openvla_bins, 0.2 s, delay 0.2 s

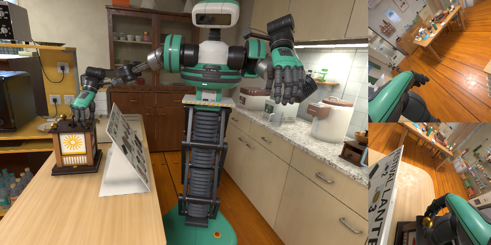R -406 6 867, -5 93 37, -27 34 -90, 20, tips 14 28 124, 23 62 125, 6 64 125, -10 42 57, -22 41 51. L 257 -78 593, -6 95 32, 10 -31 95, 96, tips 15 12 123, 21 -106 124, 4 -106 125, -13 -107 122, -28 -104 102. Base. Camera 1367, 6 -95 -32

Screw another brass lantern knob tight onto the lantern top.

128 128 129 123 206 154 13 128 128 128 128 128 128 128 128 128 128 128 128 128 128 128 128 128 128 128 128 128 255 128 128 128 128 128 128 128 128 128 128 128 128 128 128 128 128 128 128
